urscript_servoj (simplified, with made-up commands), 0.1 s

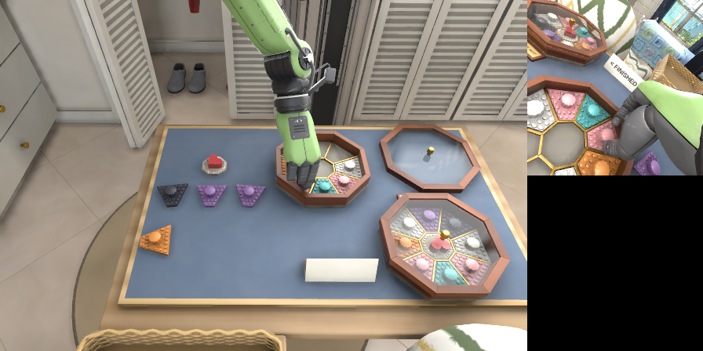R joints -59 116 122 -42 128, 396 -372 53, -2 0 -100, 97 -25 -2, 14, tips 16 26 124, 15 68 126, 6 43 71, -10 41 65. Torso joints 678. Base. Camera 795 -650 604, -59 29 -75, 43 90 1
servoj([-1.0315, 2.0182, 2.1343, -0.7268, 2.2263])
rq_move(217)
set_thumb([0.016, 0.026, 0.124])
set_index([0.015, 0.068, 0.126])
set_middle([0.006, 0.043, 0.071])
set_ring([-0.010, 0.041, 0.065])
set_torso([0.678])
set_base([0.000, 0.000, 0.0000])

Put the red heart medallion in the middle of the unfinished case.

servoj([-1.0309, 2.0175, 2.1351, -0.7268, 2.2256])
set_thumb([0.015, 0.026, 0.124])
set_middle([0.006, 0.043, 0.074])
set_ring([-0.010, 0.040, 0.066])
set_base([0.000, 0.000, 0.0003])
